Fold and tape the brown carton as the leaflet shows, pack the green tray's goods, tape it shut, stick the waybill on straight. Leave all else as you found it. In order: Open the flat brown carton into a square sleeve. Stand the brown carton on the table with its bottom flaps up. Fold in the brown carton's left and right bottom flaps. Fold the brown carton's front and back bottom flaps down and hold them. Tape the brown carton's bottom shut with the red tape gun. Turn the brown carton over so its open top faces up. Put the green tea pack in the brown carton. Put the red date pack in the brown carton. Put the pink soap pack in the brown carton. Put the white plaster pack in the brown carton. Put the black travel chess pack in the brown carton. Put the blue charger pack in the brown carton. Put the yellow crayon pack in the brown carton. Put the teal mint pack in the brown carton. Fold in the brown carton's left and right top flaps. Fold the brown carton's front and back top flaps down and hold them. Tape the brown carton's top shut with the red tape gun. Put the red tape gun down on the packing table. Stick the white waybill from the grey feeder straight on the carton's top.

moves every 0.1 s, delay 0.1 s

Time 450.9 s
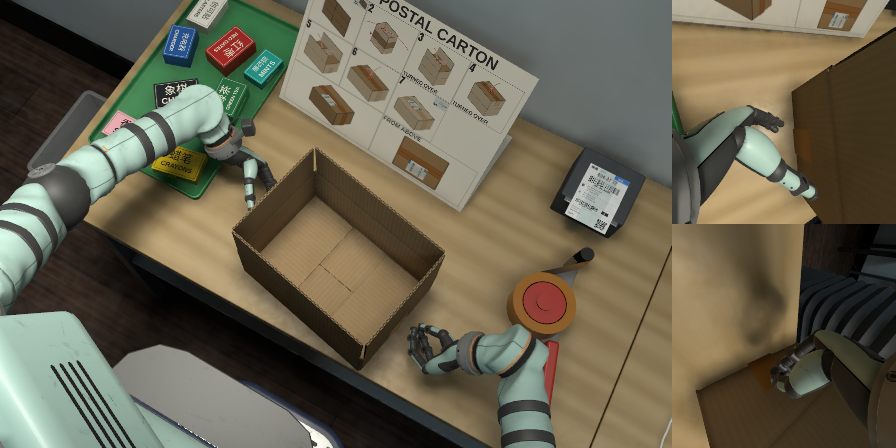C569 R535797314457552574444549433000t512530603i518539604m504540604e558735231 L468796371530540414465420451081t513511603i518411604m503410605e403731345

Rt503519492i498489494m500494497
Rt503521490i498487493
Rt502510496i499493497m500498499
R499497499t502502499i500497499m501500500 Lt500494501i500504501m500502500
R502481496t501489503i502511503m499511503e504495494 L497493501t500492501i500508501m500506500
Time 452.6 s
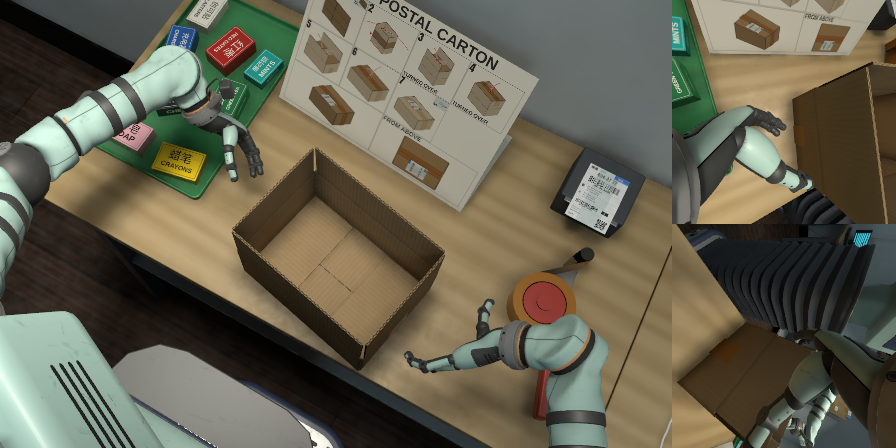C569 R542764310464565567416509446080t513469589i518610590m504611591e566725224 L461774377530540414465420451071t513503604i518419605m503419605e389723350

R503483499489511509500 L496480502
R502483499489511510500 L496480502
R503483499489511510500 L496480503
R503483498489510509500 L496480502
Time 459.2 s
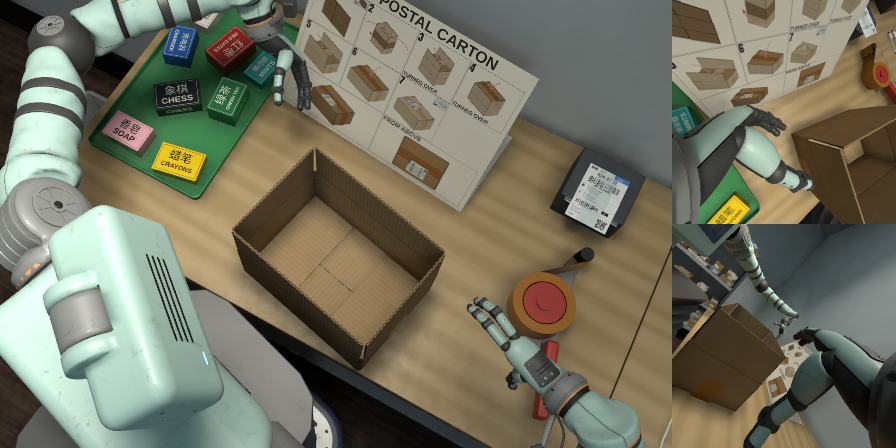C569 R555760302460582542454443568080t513469588i518610590m504611591e554739205 L481762402507540409454420462071t513503604i518419605m503419605e399726401

R498501499e505496499 Le499503502
Re502496500 L499498499
hold
hold
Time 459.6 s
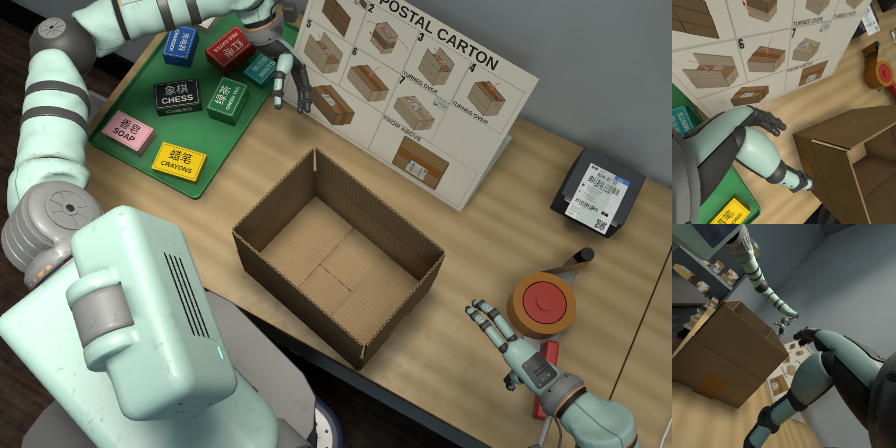C569 R555761302460582542453443567080t513469588i518610590m504611591e555737204 L481763402507540409454420462071t513503604i518419605m503419605e398726401

hold
hold
L500502498500499502500
L501506496500497507500
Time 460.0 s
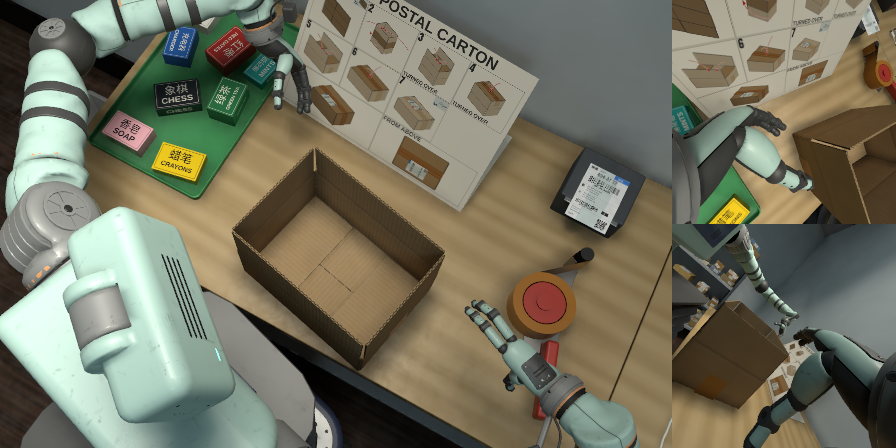C569 R555761302460581542454443567080t513469588i518610590m504611591e555737204 L481764402507540409454420462071t513503604i518419605m503419605e398726401

L501511494500494513500e510493502
L501516494501491518500e514487503
L499521495502488523500e517484503
L495524497505484527500e519482503
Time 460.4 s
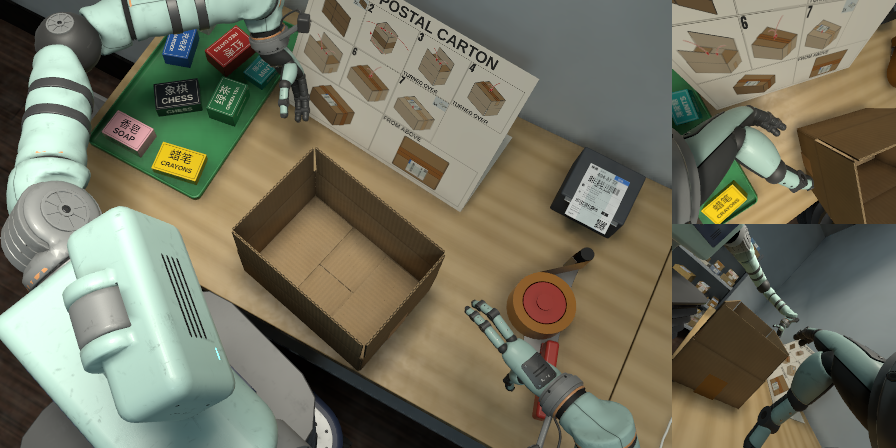C569 R555761302460582542454443567080t513469588i518610590m504611591e555737204 L481770400508541409478412458071t513503604i518419605m503419605e404721403

L490525501509481530500e520479502
L483524508513478531500e520475501
L475521516517475531500e520473500
L468517523520474530500e518472498
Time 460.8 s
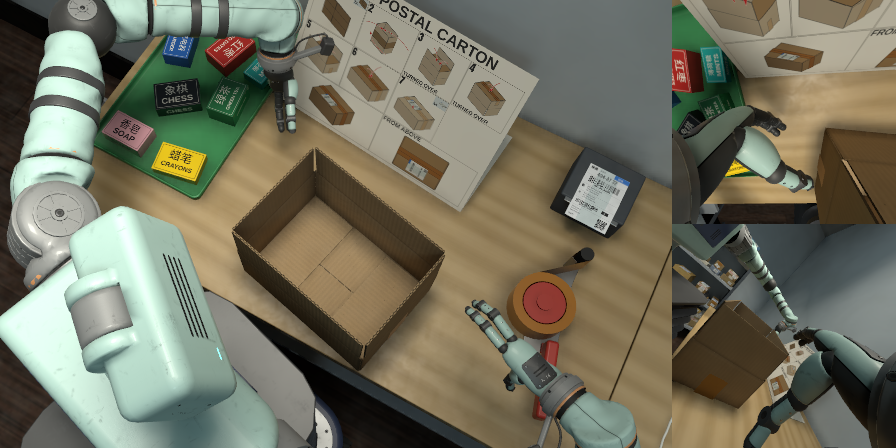C569 R555761302460581542454443567080t513469588i518610590m504611591e555738204 L476782402512558420533421448071t513503604i518419605m503419605e411710403

L464510529523473527500e516472497
L461502534525474524500e513473496
L461496534524476521500e511475495
L463491532523479517500e509476495
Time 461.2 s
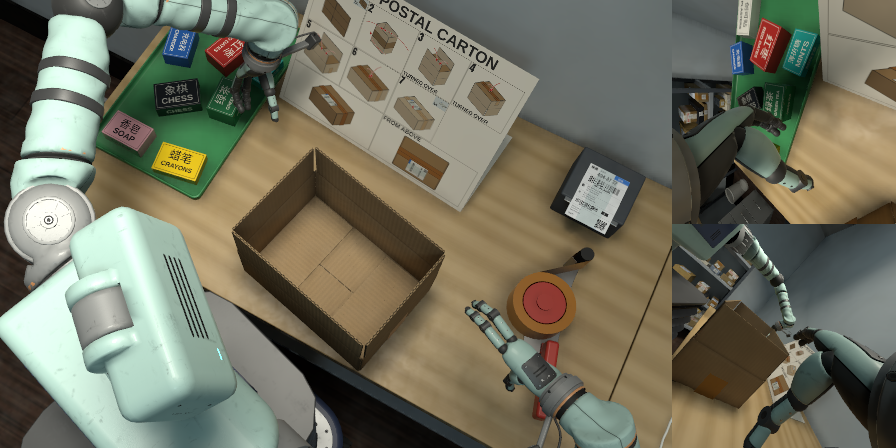C569 R555761302460581542454443567080t513469588i518610590m504611591e555738204 L460786416511585449578461452071t513503604i518419605m503419605e416698402

L468489527520483513500e508480494
L475490520515487509500e506487496
L484493512509492506500e503495498
L493496505504497503500e504498499
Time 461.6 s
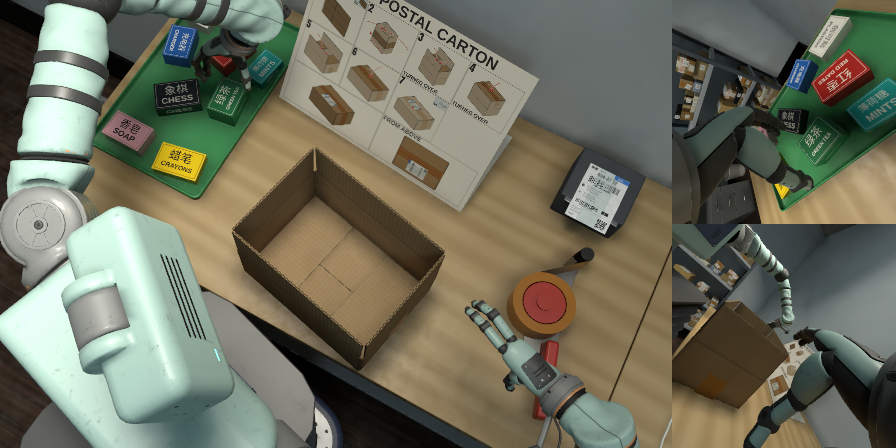C569 R555761302460581542454442567080t513469588i518610590m504611591e555738204 L447783428504597475593487466071t513503604i518419605m503419605e417691400

hold
hold
hold
L499516500
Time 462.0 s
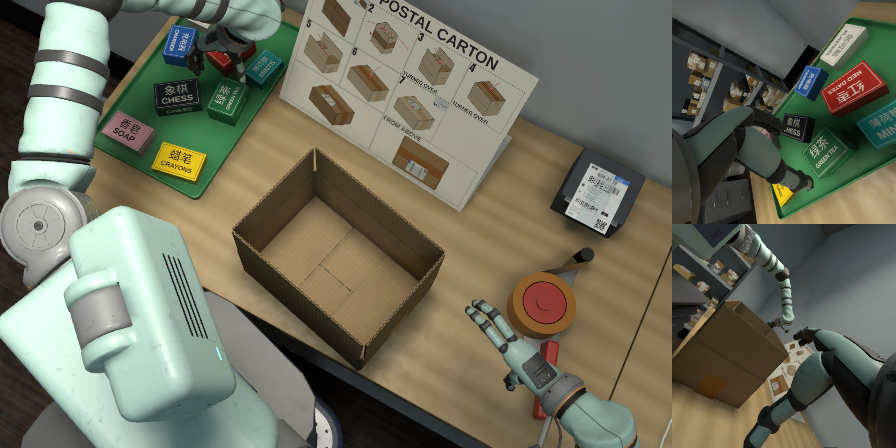C569 R555761302460581542454442567080t513469588i518610590m504611591e555737204 L446782428503597477594490467071t513503604i518419605m503419605e418691400

L500533501
L502537502500501499500
L501533501501501499500
L499526500
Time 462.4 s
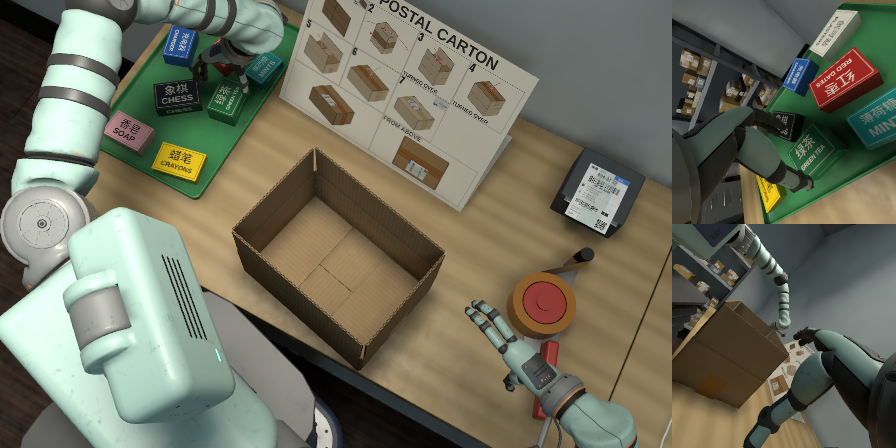C569 R555761302460581542454443567080t513469588i518610590m504611591e555738204 L447796429503597476594489466071t513503604i518419605m503419605e422701401

L499519500
L499510499
L499502499
hold
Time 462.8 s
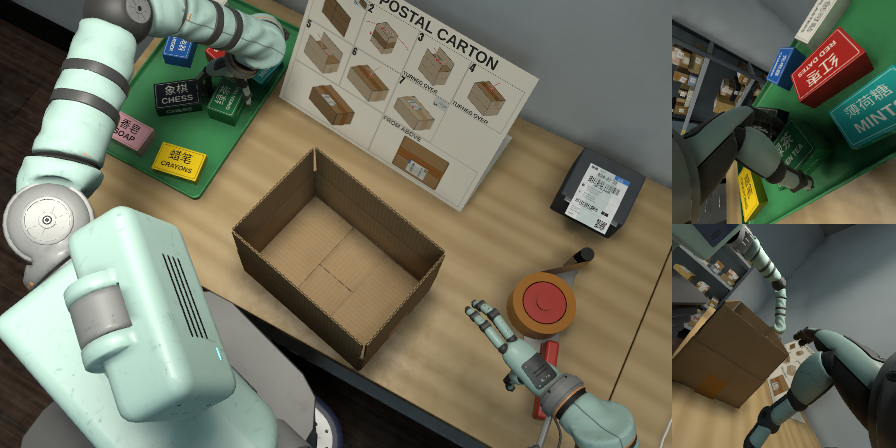C569 R555761302460581542454443567080t513469588i518610590m504611591e555737204 L447803429503597477594489466071t513503604i518419605m503419605e424705402

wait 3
L499499500
hold
L499498500
hold
hold
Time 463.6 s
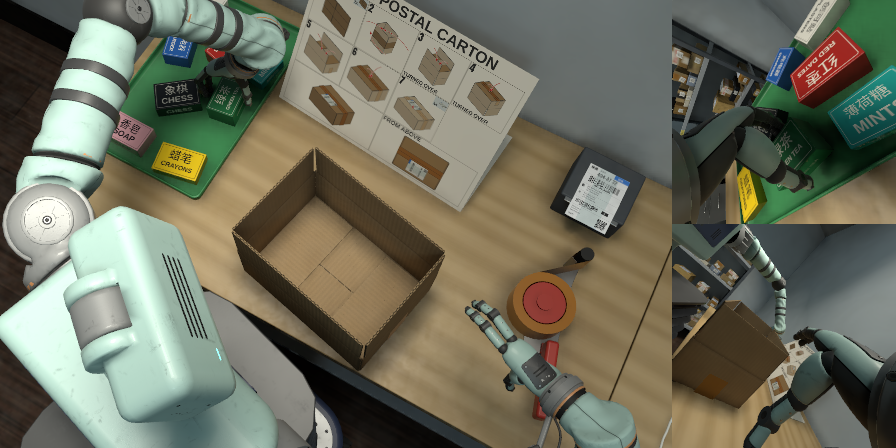C569 R555761302460581542454443567080t513469588i518610590m504611591e555737204 L447803429503597477594489466071t513503604i518419605m503419605e424705402

hold
Lt500494500i500506500m500505500
L499499500
L499500500t500494500i500505500m500505500
Lt500494500i500505500m500505500
Lt500494500i500505500m500505500
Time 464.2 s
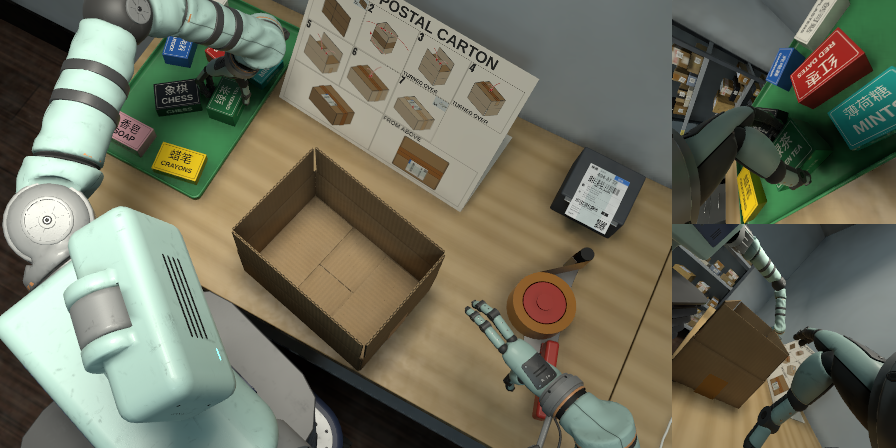C569 R555761302460581542454443567080t513469588i518610590m504611591e555737204 L447803430503597477594489466060t513497604i518425605m503424605e424705402

Lt500494500i500505500m500505500
Lt500499500i500505500m500505500
Li500501500m500505500
Lt500496500i500502500m500501500
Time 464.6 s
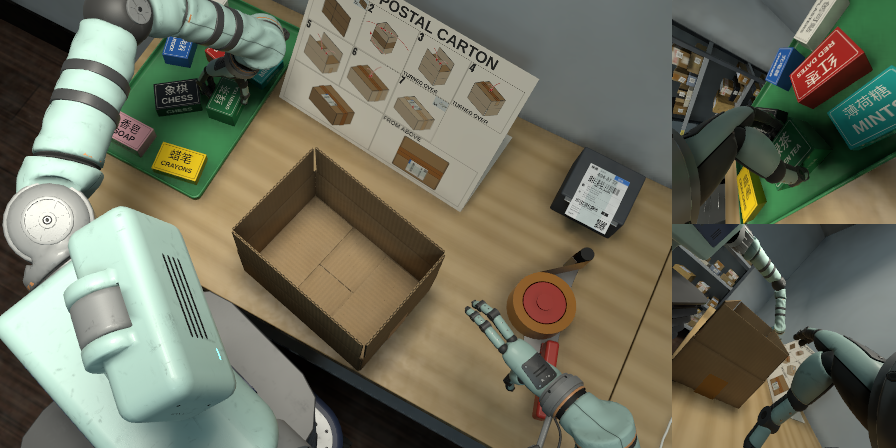C569 R555761302460581542454443567080t513469588i518610590m504611591e555737204 L447803430503597477594489466053t513495604i518429605m503430605e424705402

Lt500490500i500504500
Lt500485500i500507500m500501500
Lm500503500
Li500508499m500504499
Lt501489499
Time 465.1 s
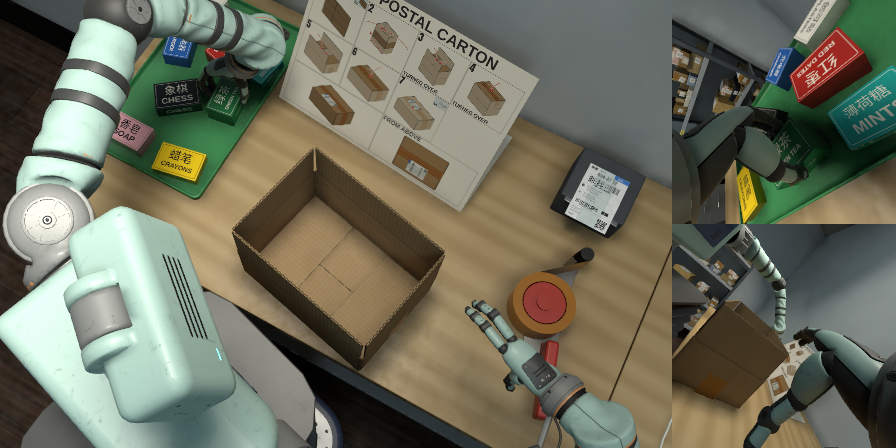C569 R555761302460581542454443567080t513469588i518610590m504611591e555737204 L447803430503597477594489466050t513492605i518429605m503428605e424705402

hold
L499500499
hold
L499499499
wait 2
L499481499
L499463498500501500500
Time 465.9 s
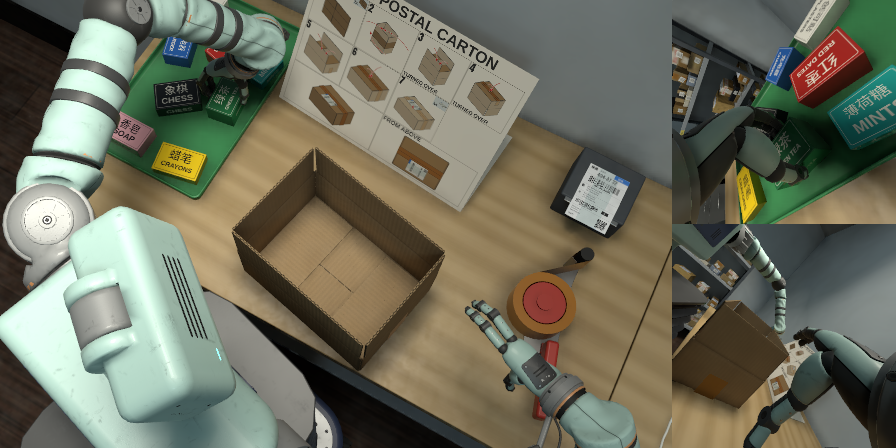C569 R555762302460581542454443567080t513469588i518610590m504611591e555738204 L447800429503597477594489466050t513492605i518429605m503429605e423703402

L501461494500505500500
L504466490499510500500
L506472486499514500500
L508476483499516500500
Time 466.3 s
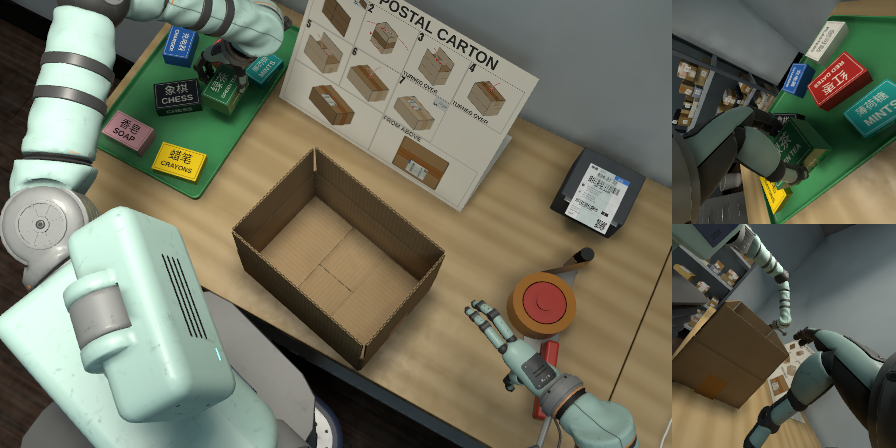C569 R555761302460581542454442567080t513469588i518610590m504611591e555738204 L449786425500597477588489454050t513492605i518429605m503429605e418692400

L509478482499517501500
L509478481499518501500
L509479481499518500500
L508479481499518499500
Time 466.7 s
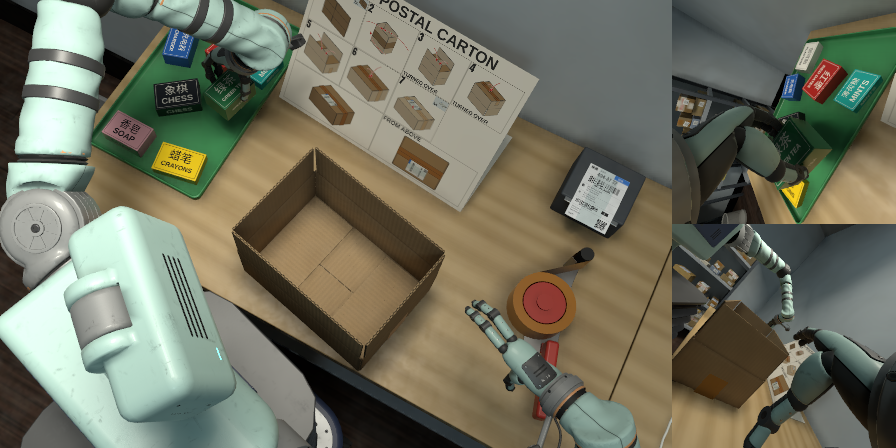C569 R555761302460581542454442567080t513469588i518610590m504611591e555738204 L453777417493597477572489432050t513492605i518429605m503429605e416685398

L508478481499518500500
L508478481499517500500
L509479481499517500500
L509479481499518500500
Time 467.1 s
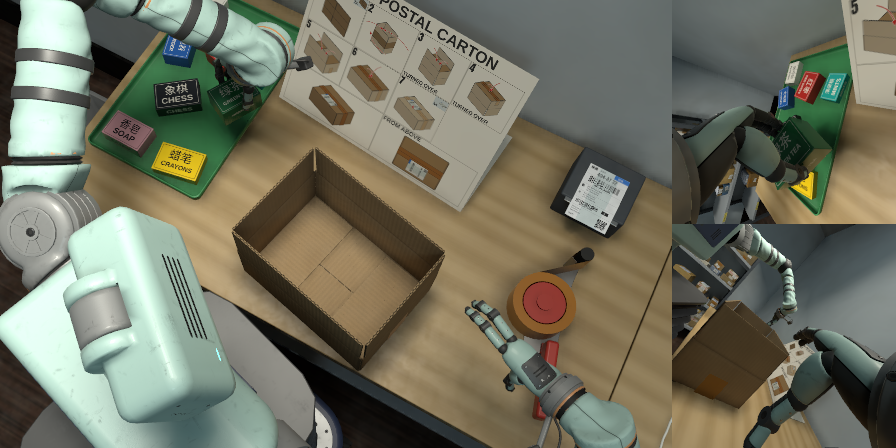C569 R555761302460581542454442567080t513469588i518610590m504611591e555738204 L457768409488597479551488415050t513492605i518429605m503429605e414679395

L509479481499518500500
L508479481499518500500
L508479481499518500500
L508479480498518500500
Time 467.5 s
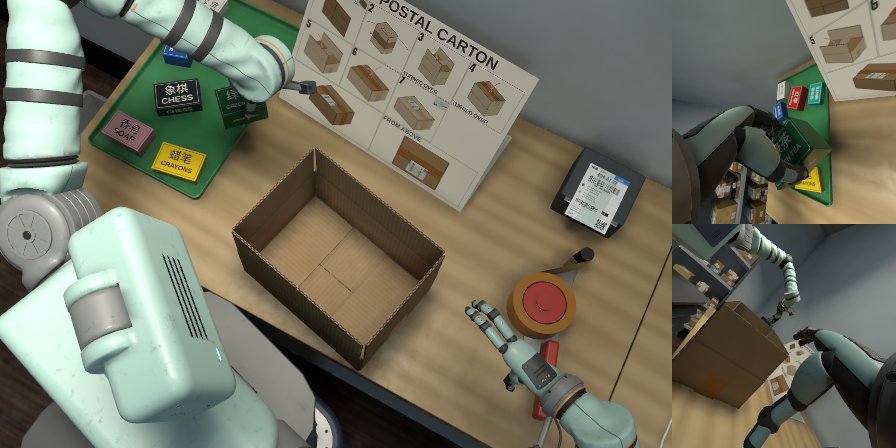C569 R555761302460581542454442567080t513469588i518610590m504611591e555738204 L462759401482597482525487404050t513492605i518429605m503429605e412674393

L509479480498518500500
L509479480499518500500
L509480480499518500500
L510481480499517500500
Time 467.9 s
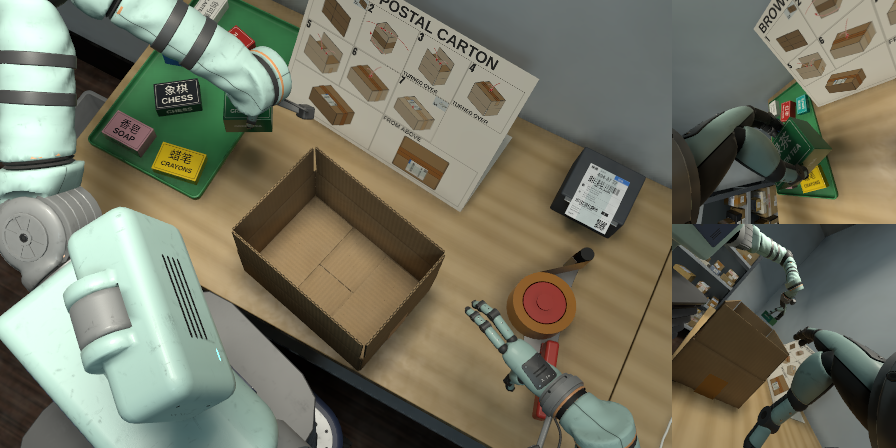C569 R555761302460581542454442567080t513469588i518610590m504611591e555738204 L466750392477596486497485401050t513492605i518429605m503429605e410670391

L511483478499517500500
L512484476499518500500
L514487475499518500500
L516489474499518500500
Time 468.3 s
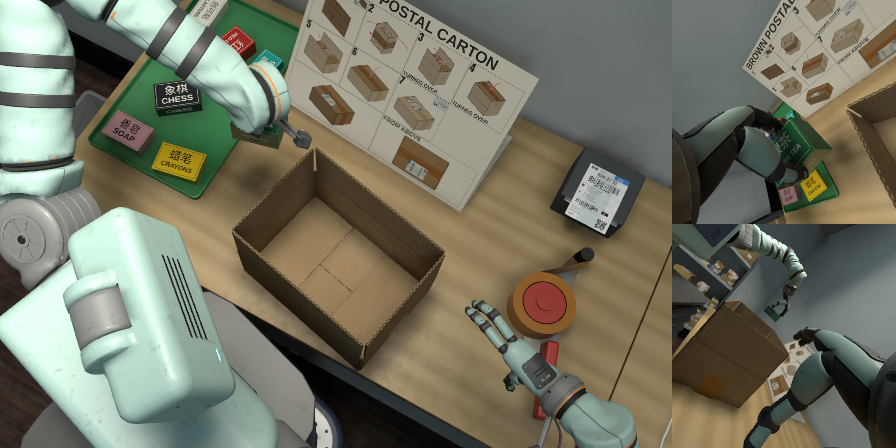C569 R555761302460581542454442567080t513469588i518610590m504611591e555738204 L472744382474596492471484406050t513492605i518429605m503429605e413667389

L519492471499518499500
L521496469499518499500
L521500469498517500500
L520504470498516500500
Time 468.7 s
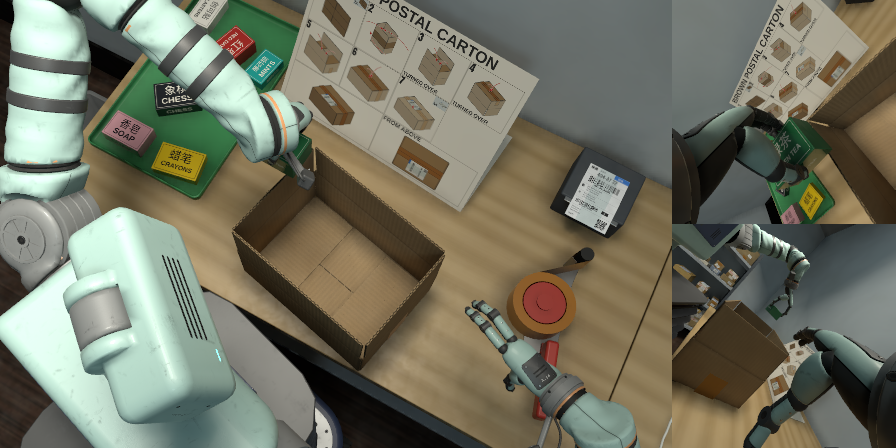C569 R555761302460581542454442567080t513469588i518610590m504611591e555738204 L482742370473596498446483417050t513492605i518429605m503429605e422665386

L516516477499512499500
L509530486499508499500
L503542494
L500549499
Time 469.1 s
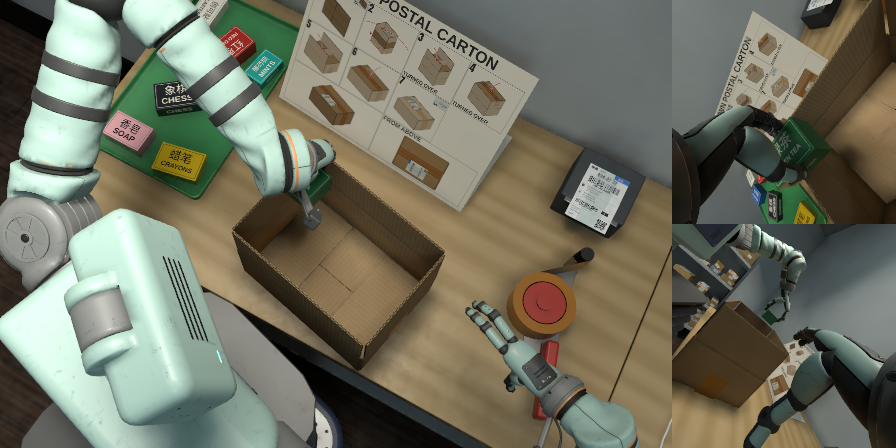C569 R555761302460581542454442567080t513469588i518610590m504611591e555738204 L488755363473596501436483426050t513492605i518429605m503429605e434671387

L498553501e524538510
L498554501e522542510
L498554501
L498553501
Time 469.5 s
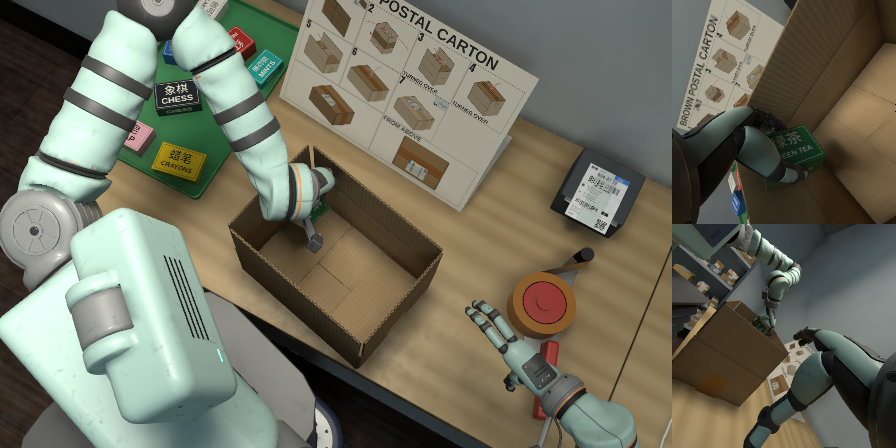C569 R555762302460581542454443567080t513469588i518610590m504611591e555738204 L488778363473596501436482426050t514492605i518430605m503428605e444688391

L497551500
L497548500
L498539501
L498527501
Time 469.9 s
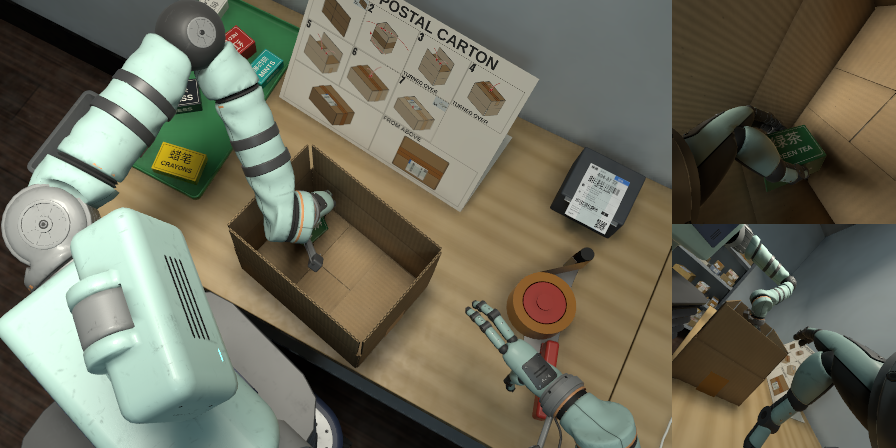C569 R555761302460581542454443567080t513469588i518610590m504611591e555738204 L488799363473596501436482426051t513493605i518430605m503429605e450705392

L498514501
Li499506500
hold
hold
Lt500493500i500503500m500501500
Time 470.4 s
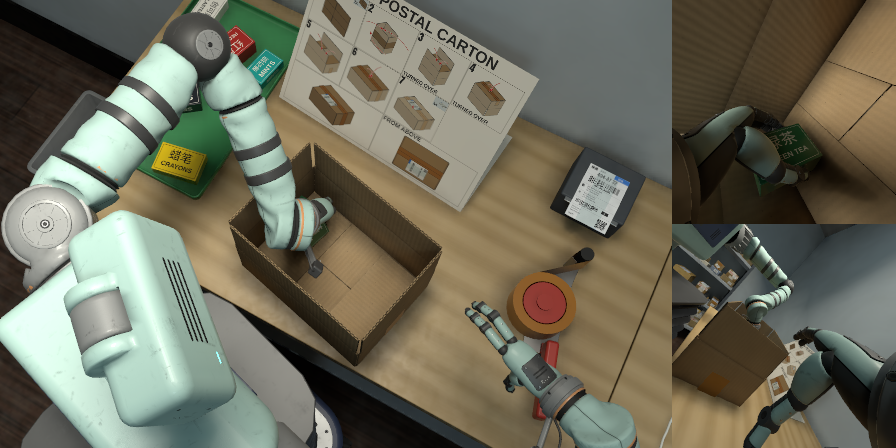C569 R555761302460581542454442567080t513469588i518610590m504611591e555738204 L488802362473596501435483426051t513494604i517430605m503429604e451708392

L497500502t501500500i501500500m500500501
L497498502t500501500i500499500m500499500
L498492502t500501500i500498500m500498500
L498472501t500502500i500498500m500498499
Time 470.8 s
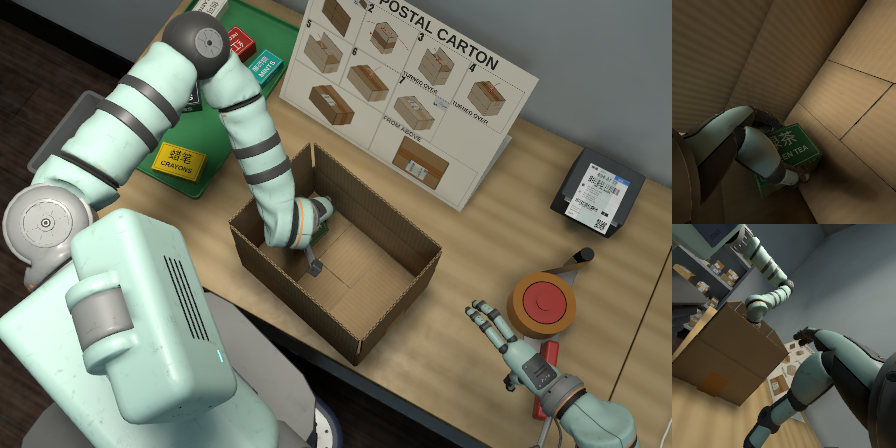C569 R555762302460581542454442567080t513469588i518610590m504611591e555738204 L488801363473596501436483426055t513496604i518428605m503428605e450707392

L498452500t500503500i500497500m500497500
L498444499t500509500i500491500m500492500
L499443499t500507500
L499443500t500504500m500494500
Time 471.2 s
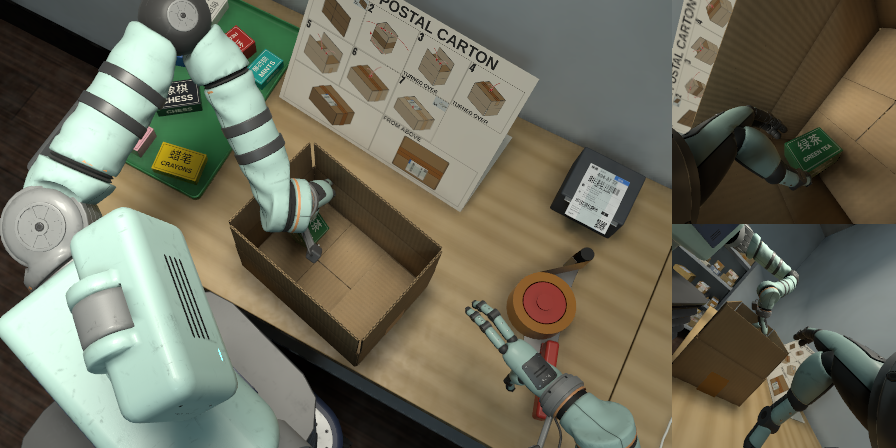C569 R555761302460581542454442567080t513469588i518610590m504611591e555738204 L488778363474596501436483425069t513503604i518421605m503421605e444688391

L498444501i500498500
L498444501
L498444501
L495450506500498500500
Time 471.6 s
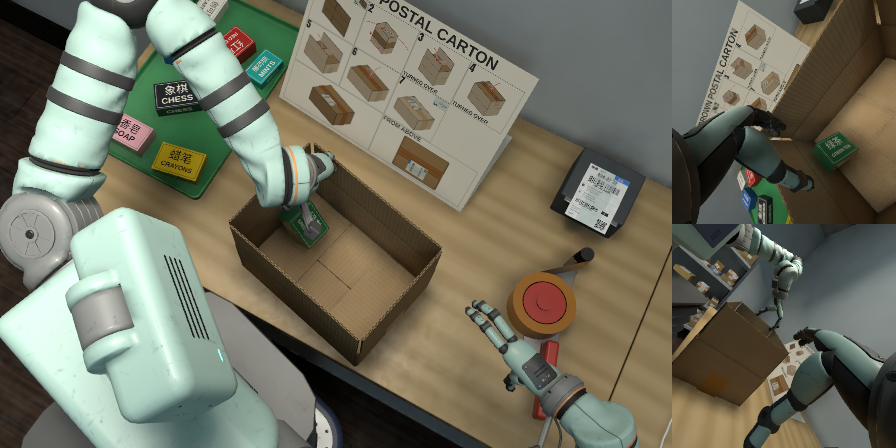C569 R555761302460581542454442567080t513469588i518610590m504611591e555738204 L487754363474596501436483425072t513503604i518419605m503419605e433671388

L490460514501495500500
L481476527501491499500
L474491539500488498500
L472500545501485498500
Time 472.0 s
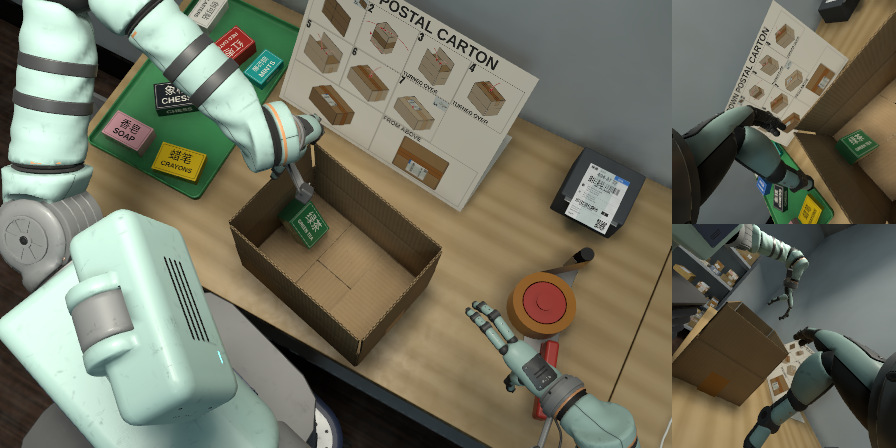C569 R555761302460581542454442567080t513469588i518610590m504611591e555738204 L480743374476597498445484418072t513503604i518419605m503419605e416668389

L474506545502484498500
L477511542501483498500
L480515540501482498500
L483518539502482498500
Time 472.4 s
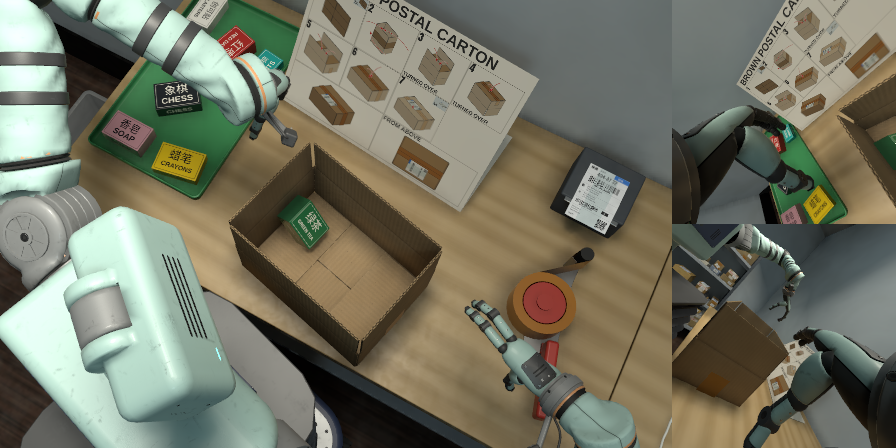C569 R555761302460581542454442567080t513469588i518610590m504611591e555738204 L470748392480598493467486406072t513503604i518419605m503419605e404673392

L484521538502482498500
L485523537502482497500
L485524536502482497500
L485525536502481497500
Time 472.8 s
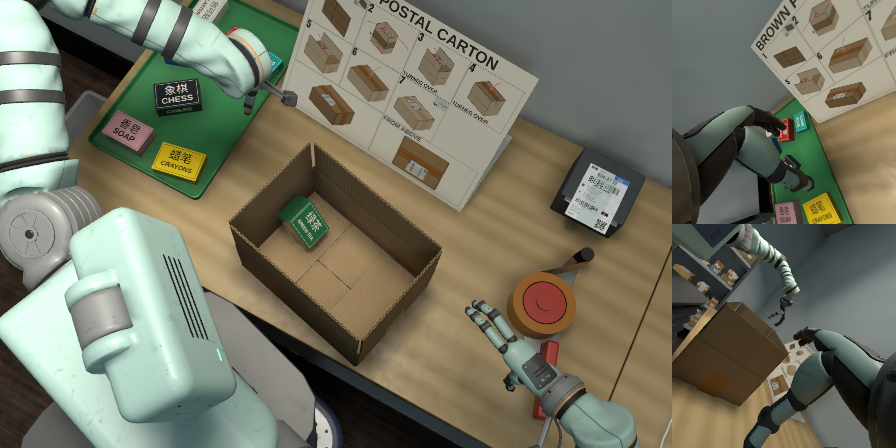C569 R555761302460581542454442567080t513469588i518610590m504611591e555738204 L463758409486598490494489401072t513503604i518419605m503419605e400680395

L486524536502481497500
L486524536502482497500
L486524535502482497500
L487524535501482497500
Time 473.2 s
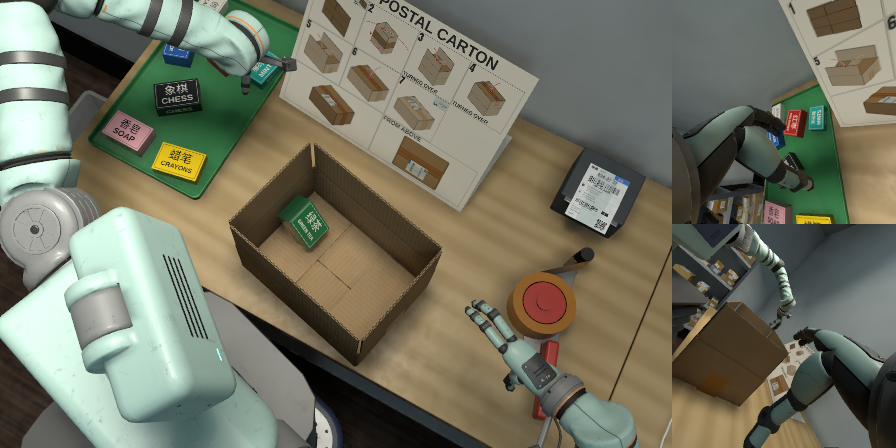C569 R555761302460581542454443567080t513469588i518610590m504611591e555738204 L457769425493599489522490403072t513503604i518419605m503419605e400686398

L487524536501482497500
L486524536502482497500
L486524535502481497500
L486523535502481497500
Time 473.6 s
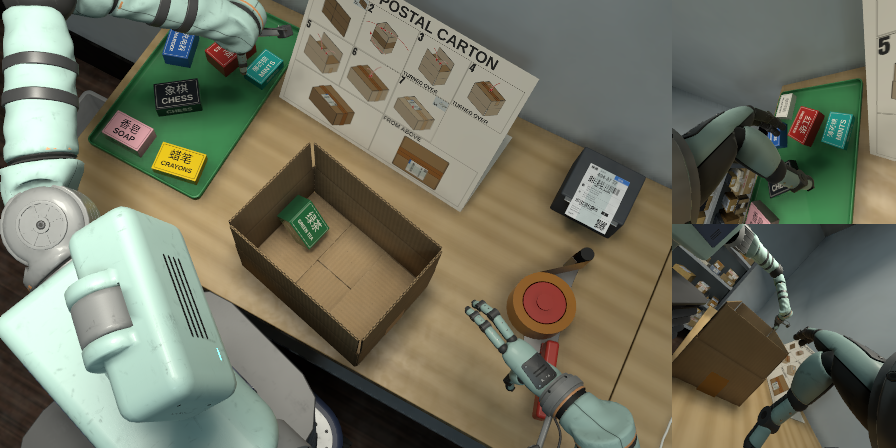C569 R555761302460582542454443567080t513469588i518610590m504611591e555738204 L451780440501599489548490413072t513503604i518419605m503419605e404693400

L486523535502482497500
L487524535502482497500
L488522533502483497500
L493513520502490498500
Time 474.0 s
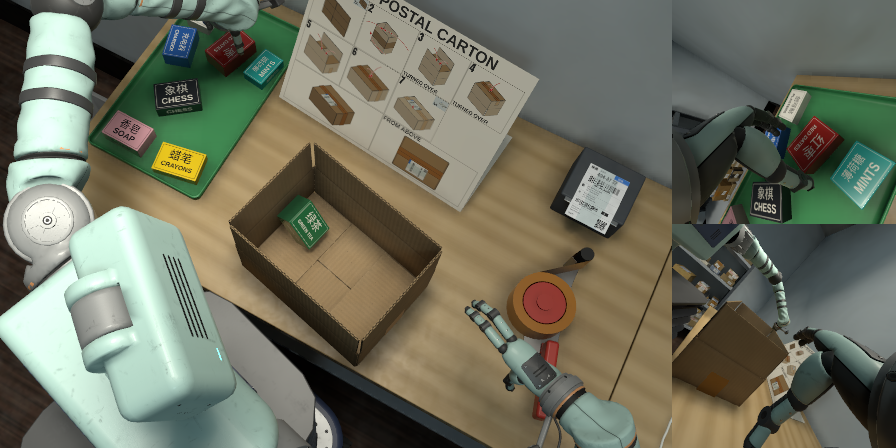C569 R555761302460582542454443567080t513469588i518610590m504611591e555738204 L445790456507599492569489429072t513503604i518419605m503419605e410703403

L498504506501497499500
hold
hold
hold
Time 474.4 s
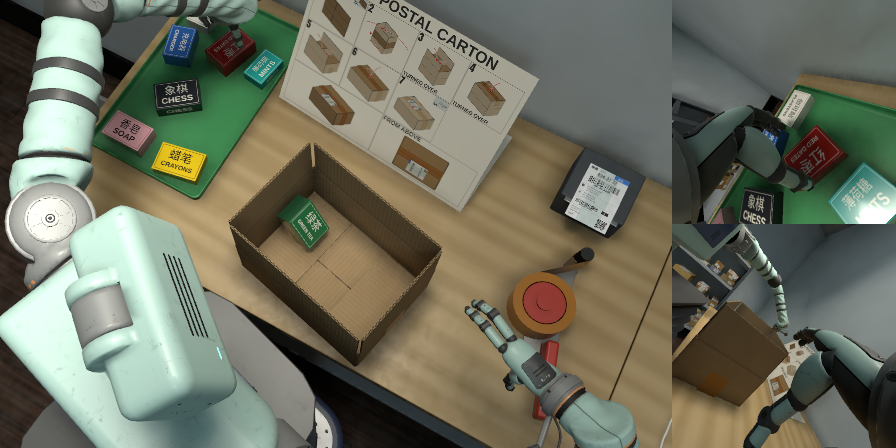C569 R555761302460581542454443567080t513469588i518610590m504611591e555738204 L445792458508599492571489431072t513503604i518419605m503419605e411705403

hold
L500499499
L500499499
hold
hold
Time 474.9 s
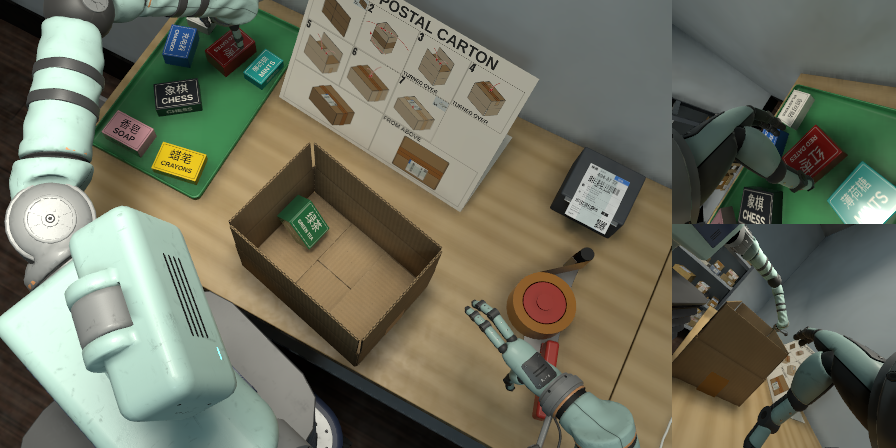C569 R555761302460581542454443567080t513469588i518610590m504611591e555738204 L445792458508599493571489431072t513503604i518419605m503419605e411705403

L502513500
L504527501
L502527501
L500520500
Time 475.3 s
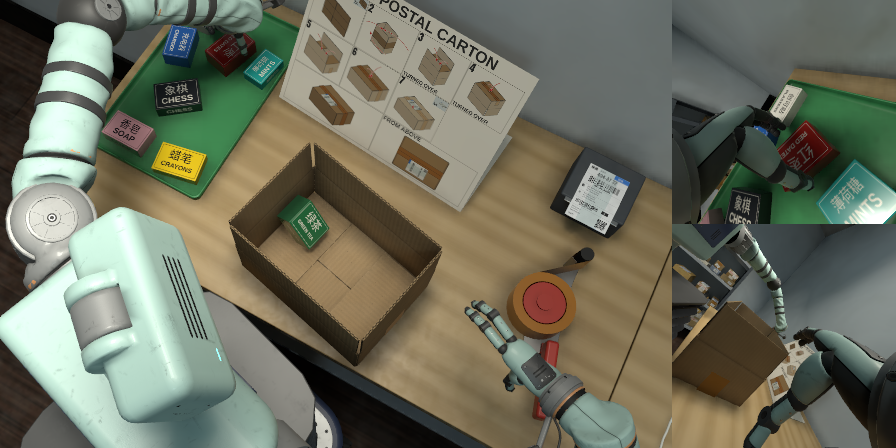C569 R555761302460582542454443567080t513469588i518610590m504611591e555738204 L446801458508599492571489431072t513503604i518419605m503419605e415711403

L499511499
hold
hold
hold
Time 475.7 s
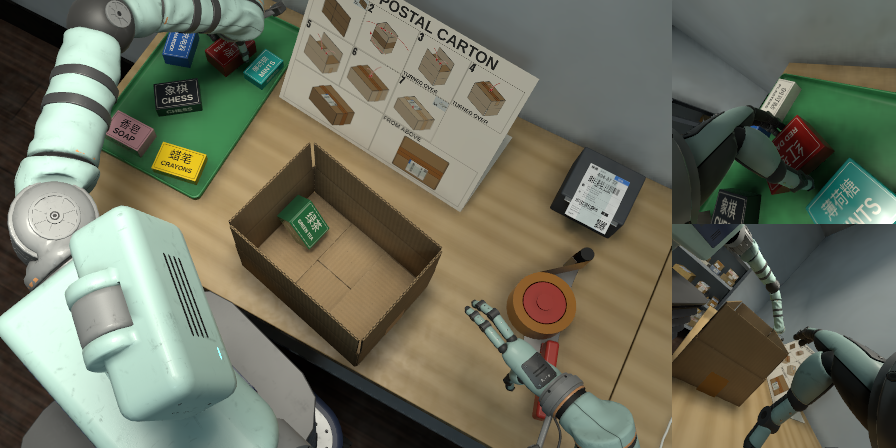C569 R555761302460581542454443567080t513469588i518610590m504611591e555738204 L446804458508599493571489431072t513503604i518419605m503419605e415713403

hold
hold
Lt500494500i500507500m500506500
hold
Lt500494500i500507500
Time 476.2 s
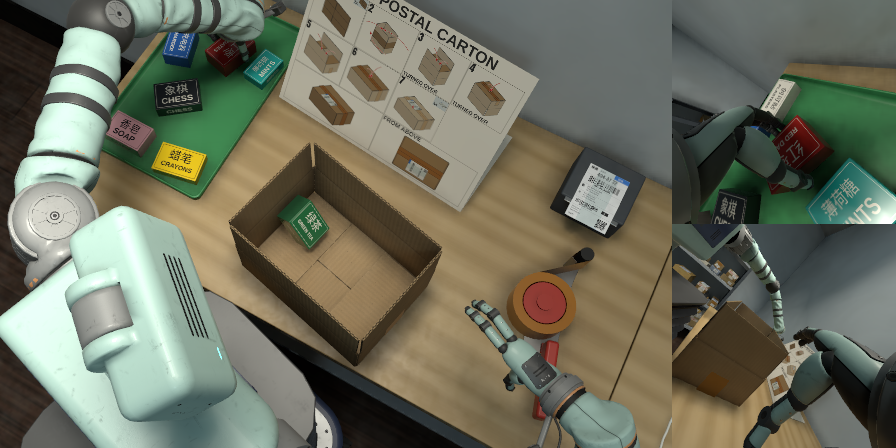C569 R555761302460581542454443567080t513469588i518610590m504611591e555738204 L446804458508599493571489431063t513499604i518424605m503423605e415713403

Lt499495500i500507501m500505501
Lt499494500i500507501m500505501
Li500506500m500505500
Lt500499500i500499500m500505500
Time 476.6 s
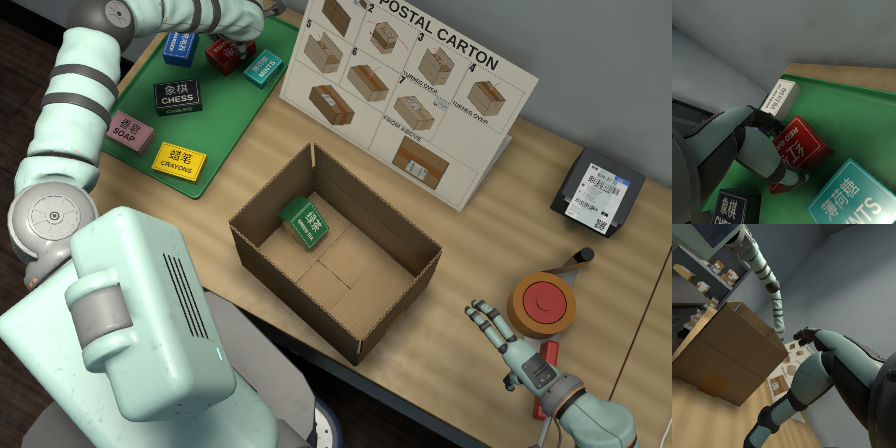C569 R555761302460581542454443567080t513469588i518610590m504611591e555738204 L446804458508599493571489431054t512495604i518429606m503428605e415713403

Lm500505500
Lt500496500i500502500m500501500
Lt500491500i500506500
Lt501486500i500508500m500502500
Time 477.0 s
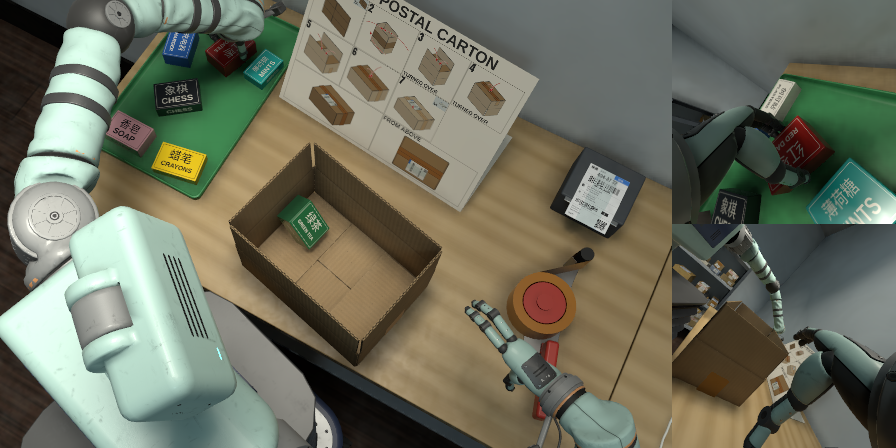C569 R555761302460581542454443567080t513469588i518610590m504611591e555738204 L446804458508599493571489431053t512495604i518430606m503429605e415713403

hold
Li500508499m500505499
L499500500
Lt500489499
L499500499t500488499
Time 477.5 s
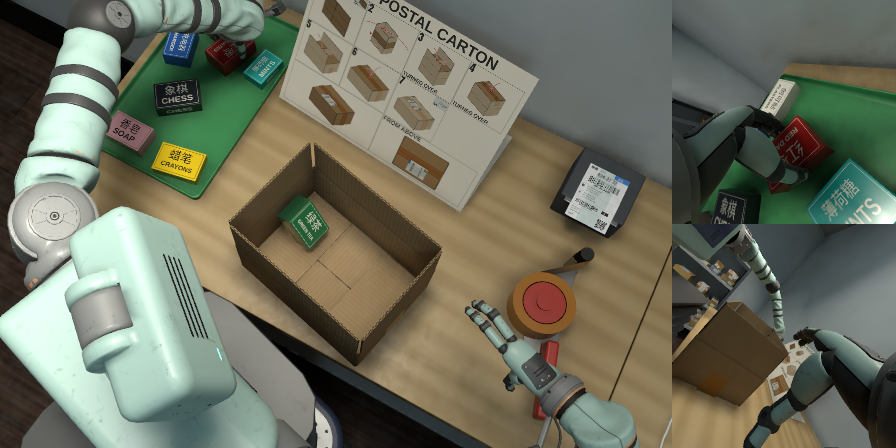C569 R555761302460581542454443567080t513469588i518610590m504611591e555738204 L446804458508599493571489431051t513494604i518430605m503430605e416714403

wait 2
L500481499e500487500
L500462496500501500500
L503457488500505500500
L506461479500510500500
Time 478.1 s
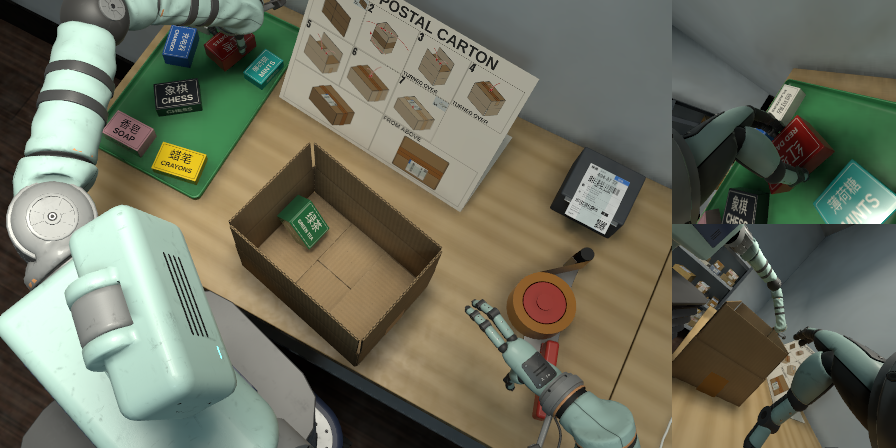C569 R555761303460581542454443567080t513469588i518610590m504611591e555738204 L447794457508599493570489430051t512494604i518430605m503430605e412704403

L510465471499514500500
L513469464498517501500
L515471461499519501500
L515471461499519500500
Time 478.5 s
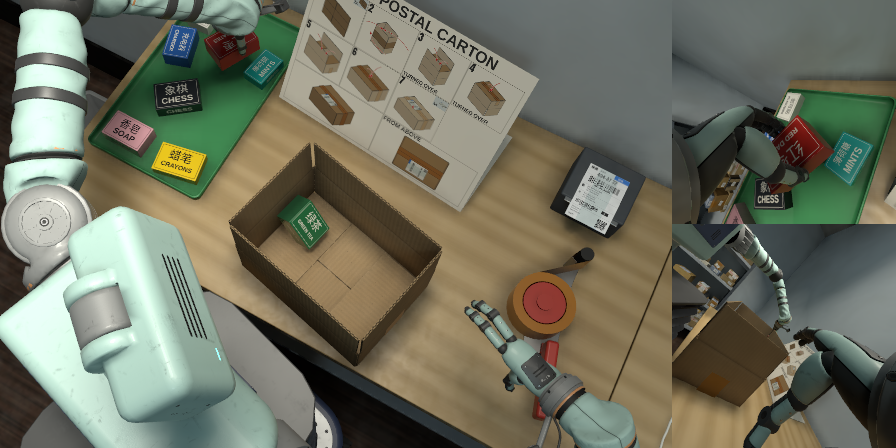C569 R555761302460581542454442567080t513469588i518610590m504611591e555738204 L452780444506599490553489416051t512494604i518430605m503430605e403693400

L515471461498519500500
L515471460498519500500
L514471460498519500500
L514470461498519500500e495484493
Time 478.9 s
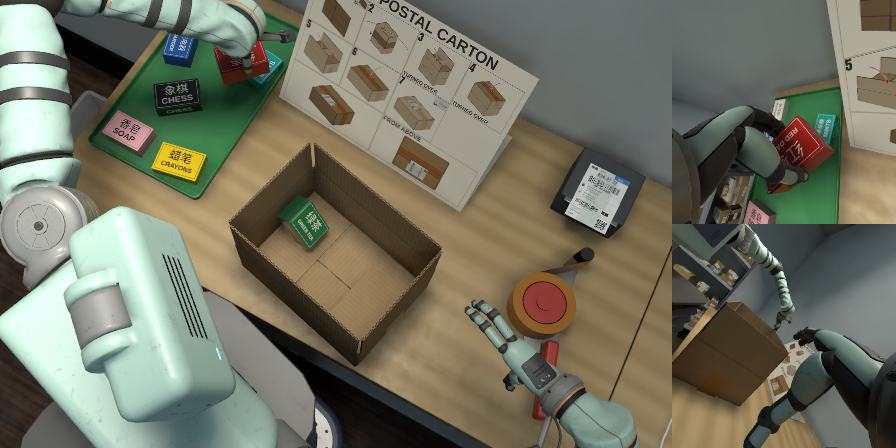C569 R555761302460581542454442567080t513469588i518610590m504611591e555738204 L459768427503599488527487404051t512494604i518430605m503430605e398687397

L515470461499519500500
L515471461499518500500
L514471460498519501500
L515472460498519501500
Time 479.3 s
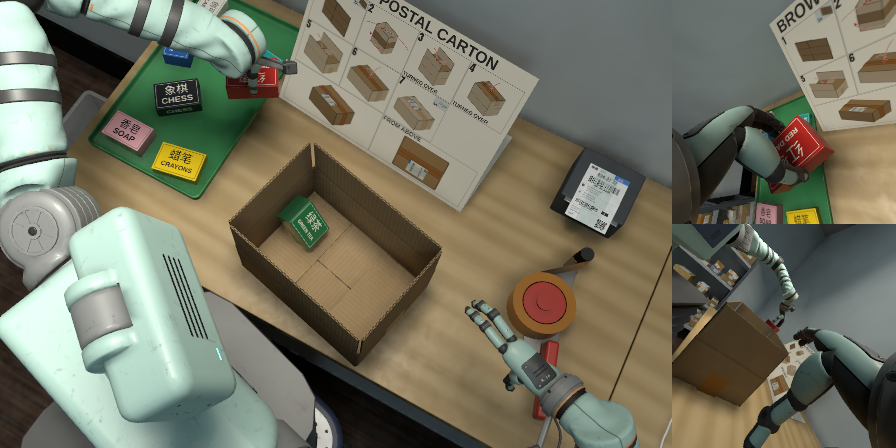C569 R555761302460581542454442567080t513469588i518610590m504611591e555738204 L466756410499599486499486401051t512494604i518430605m503430605e397680395

L516474460499518500500
L518477459499518500500
L521481458498517500500
L524485457498515500500
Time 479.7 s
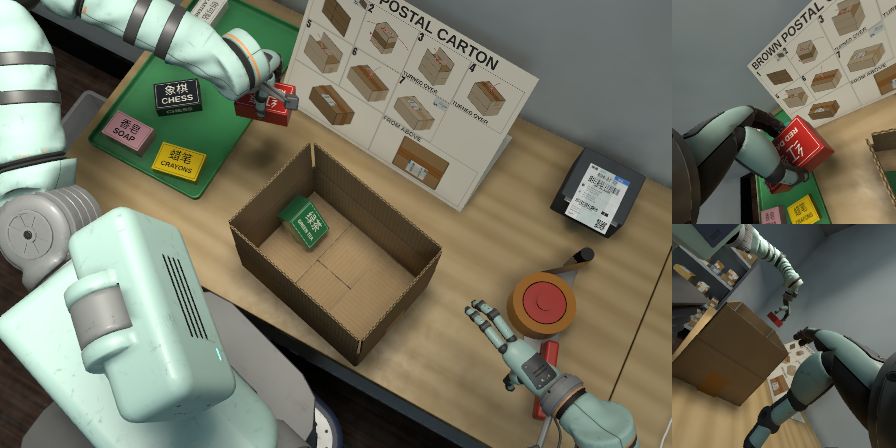C569 R555761302460581542454443567080t513469588i518610590m504611591e555738204 L474746393494599486472485405051t512494604i518430605m503430605e402675393

L526490455499514500500
L528495454499514500500
L530497454498514500500
L531498454498513499500
